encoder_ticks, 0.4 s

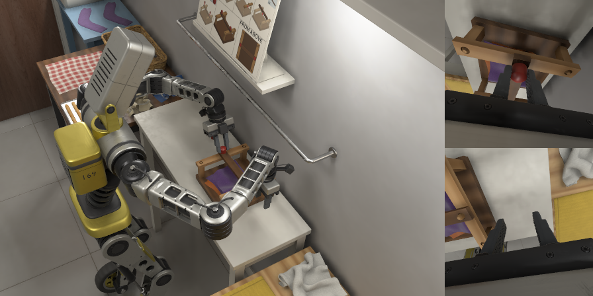R joints 102 69 -99 101 -85 91 33, 427 -357 162, 0 0 -100, -2 -100 0, 46. L joints 74 16 -72 89 82 -84 -21, 448 -47 132, 0 -35 -94, 100 -2 0, 25. Torso joints 437. Base. Camera -246 -1232 1485, 36 61 -70, 87 -49 1
3209,2833,918,3200,1078,3081,2424,46,2894,2225,1227,3064,2976,1098,1810,25,437,0,0,2048

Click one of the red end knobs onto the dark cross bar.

3209,2831,918,3195,1078,3082,2422,46,2884,2222,1217,3057,2968,1104,1806,0,436,0,0,2048
